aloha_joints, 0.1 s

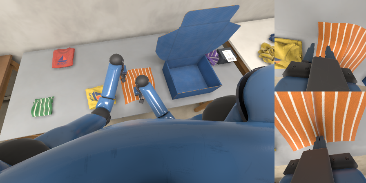R joints -21 -5 111 0 -105 22, 383 -99 819, 1 0 -100, -2 -100 0, 2. L joints -24 21 87 -3 -101 23, 542 20 869, 13 0 -99, 0 -100 0, 40. Torso joints 692. Base. Camera 88 -12 1594, 39 -8 -92, -20 -98 0
[-0.425, 0.360, 1.519, -0.055, -1.765, 0.407, 0.42, -0.371, -0.085, 1.933, -0.004, -1.834, 0.387, 0.02, 0.692, 0.000, 0.000, 0.000]

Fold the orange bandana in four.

[-0.467, 0.407, 1.423, -0.057, -1.716, 0.451, 0.42, -0.393, -0.136, 1.981, 0.002, -1.839, 0.405, 0.03, 0.692, 0.000, 0.000, 0.000]
